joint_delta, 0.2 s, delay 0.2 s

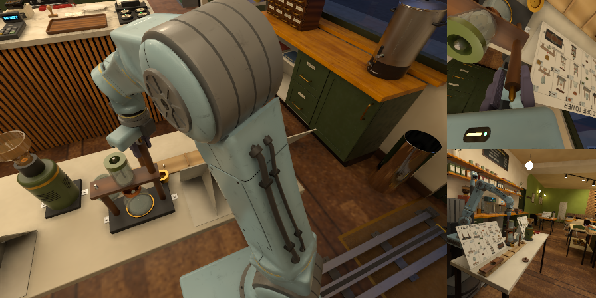R joints -44 17 -23 105 -12 71 139, 461 196 276, -1 0 -100, 65 -76 -1, 29. Torso joints 459. Base. Camera 13 154 697, 62 -26 -74, -38 -92 0

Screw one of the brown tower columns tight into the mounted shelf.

R523502526494494501385500 B500500500
